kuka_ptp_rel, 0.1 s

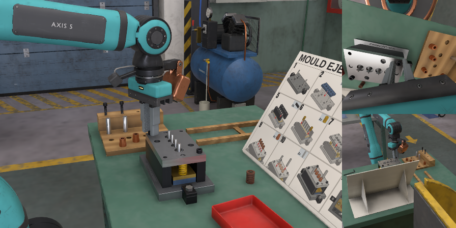R joints -12 -30 130 0 80 -14, 346 61 101, 0 0 -100, -43 90 0, 21. Camera 171 -744 431, 26 91 -34, 96 -27 -1

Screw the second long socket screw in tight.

PTP_REL {A1 0.08, A2 0.00, A3 0.00, A4 0.10, A5 0.03, A6 -12.41}
